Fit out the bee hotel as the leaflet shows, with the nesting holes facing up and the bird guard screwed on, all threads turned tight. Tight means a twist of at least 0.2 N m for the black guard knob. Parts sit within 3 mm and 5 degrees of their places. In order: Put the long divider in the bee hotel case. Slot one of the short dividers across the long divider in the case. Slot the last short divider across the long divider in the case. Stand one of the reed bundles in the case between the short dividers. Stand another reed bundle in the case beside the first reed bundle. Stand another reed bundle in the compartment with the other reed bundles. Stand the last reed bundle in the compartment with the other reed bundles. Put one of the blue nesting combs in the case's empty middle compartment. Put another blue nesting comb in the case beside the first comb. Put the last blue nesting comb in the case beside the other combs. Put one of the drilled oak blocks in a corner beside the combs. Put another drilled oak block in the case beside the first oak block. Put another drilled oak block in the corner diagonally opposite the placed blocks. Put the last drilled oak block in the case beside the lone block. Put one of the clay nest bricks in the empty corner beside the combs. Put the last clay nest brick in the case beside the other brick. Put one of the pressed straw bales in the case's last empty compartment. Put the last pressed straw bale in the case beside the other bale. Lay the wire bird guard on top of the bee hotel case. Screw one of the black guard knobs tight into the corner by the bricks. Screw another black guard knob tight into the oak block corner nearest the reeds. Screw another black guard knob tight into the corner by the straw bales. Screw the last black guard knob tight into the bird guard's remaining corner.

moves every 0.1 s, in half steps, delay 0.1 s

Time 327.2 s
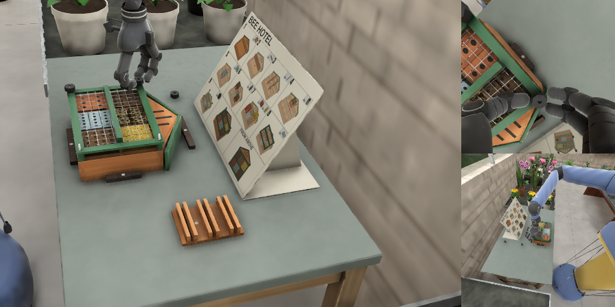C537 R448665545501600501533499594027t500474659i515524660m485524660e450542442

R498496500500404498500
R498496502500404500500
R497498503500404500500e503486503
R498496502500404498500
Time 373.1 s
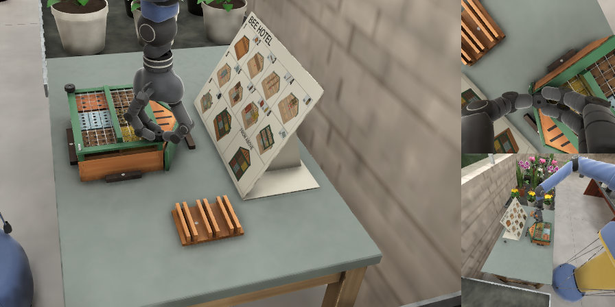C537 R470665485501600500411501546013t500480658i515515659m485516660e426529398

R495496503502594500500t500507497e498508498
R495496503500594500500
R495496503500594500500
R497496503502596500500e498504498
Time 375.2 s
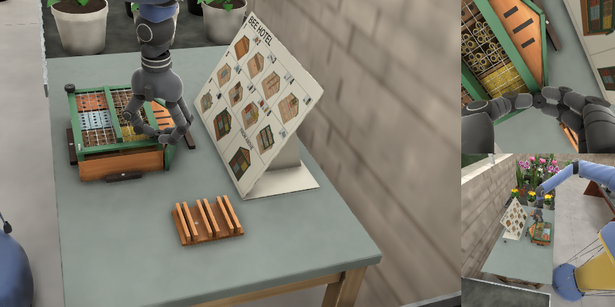C537 R469665486502600500597498475013t500480658i515515660m485516660e423536396

R498494500500482500500t500498500i500501500m500502500
R498494500500464500500t500498500i500503500m500503500
R496494501500442498500t500497500i500504500m500504500e500490498
R496496501500422498500t500495501i500507500m500507500
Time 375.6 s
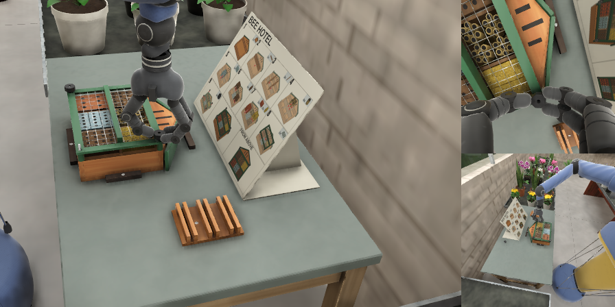C537 R469665485502600500600498495018t500477658i515517660m485518660e423535396

R498498500498408500500t500496500m500505500
R498498500498404500500t500499500
R498496500498404500500e502496502
R496496501498404500500
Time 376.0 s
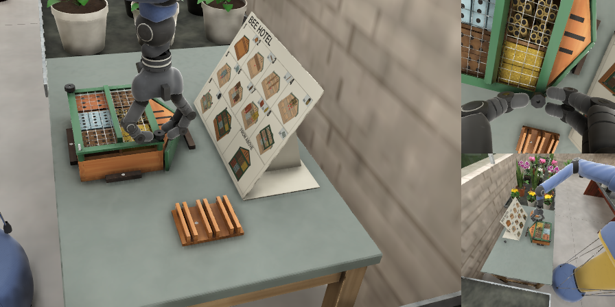C537 R469665485502600500581498559027t500474658i515523660m485523660e424534396

R496496501500404500500e503494503
R496498501500402500500
R498496500500402498500
R498496502498402498500e505494505
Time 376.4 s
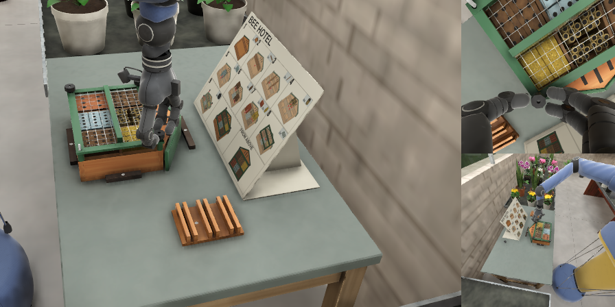C537 R469665485501600501521499598027t500474658i515523660m485523660e424533396

R498496502498404500500
R498498502498404500500
R498498500500406498500e503494503
R498496500500404498500
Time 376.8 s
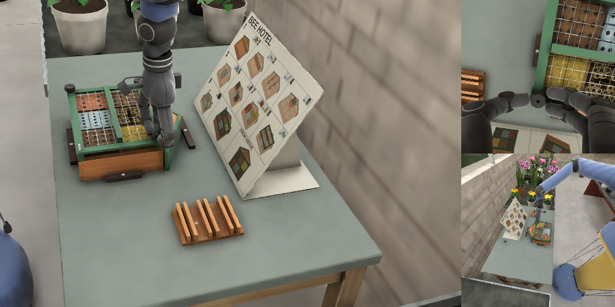C537 R469665485501600500451500587027t500474658i515523660m485523660e425532397

R496496501498404500500
R496496501498404500500
R498496502500404500500e506494507
R498496502500404498500
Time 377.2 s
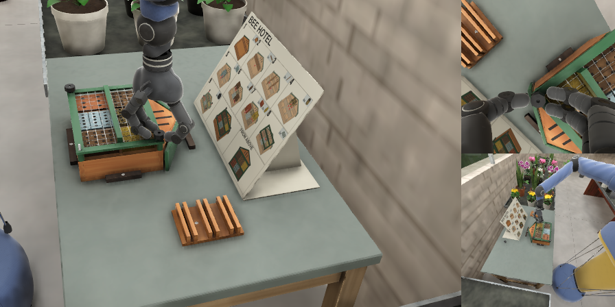C537 R469665485501600500406501533027t500474658i515523660m485523660e426530398

R497496503500402498500
R497496503498404500500e505492505
R497496503498404500500
R497498503500404498500
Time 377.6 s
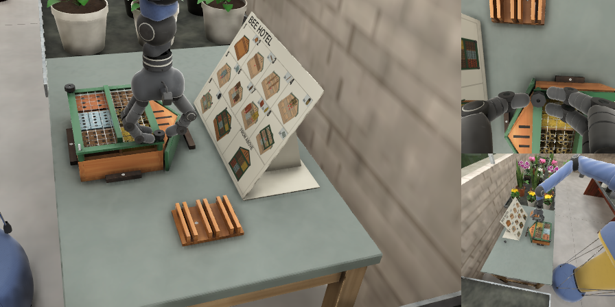C537 R470665486501600500408501461027t500475658i515523660m485523660e426528398

R496498501500404498500e500494500
R498496500498404500500
R498496502498402500500
R496498501500402500500e503494503
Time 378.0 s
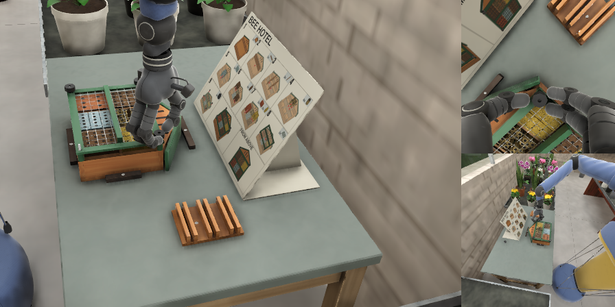C537 R470665486501600499456500410027t500475658i515523660m485523660e427526399

R496496499500402498500
R496496501500404498500
R494496499498404500500
R496496501498404500500e505488505
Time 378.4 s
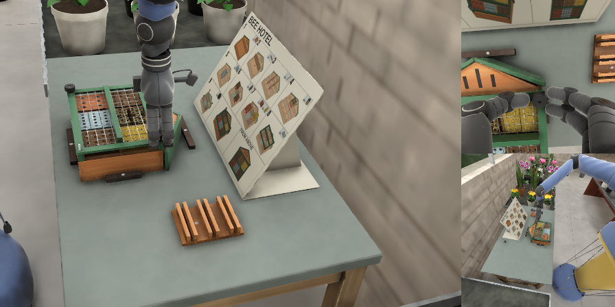C537 R469665486502600500528499404027t500475658i515523660m485523660e427525399

R498496500500404500500
R498496502500420498500
R496498501500456498500
hold
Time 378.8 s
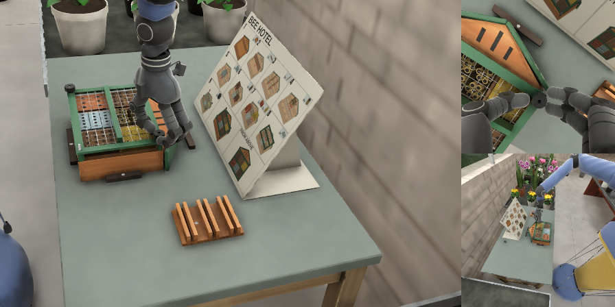C537 R469665486502600500579498439027t500475658i515523660m485523660e428523400

hold
R498498500500504500500t500504500i500497500m500497500
R498498500500506500500t500507500i500495500m500495500
R497498503500514500500t500506500i500495500m500495500
